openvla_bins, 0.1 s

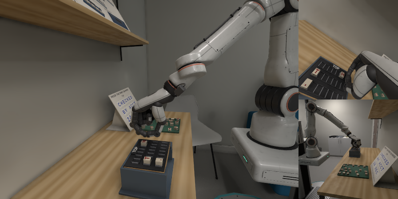R -10 140 553, -3 97 24, -95 -10 30, 0, tips 24 57 154, 27 73 156, 9 64 89, -14 60 80, -31 59 72. Base. Camera 379, -3 -97 -24

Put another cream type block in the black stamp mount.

137 123 144 128 141 131 1 128 122 129 127 135 129 128 129 129 128 126 132 129 127 129 128 128 128
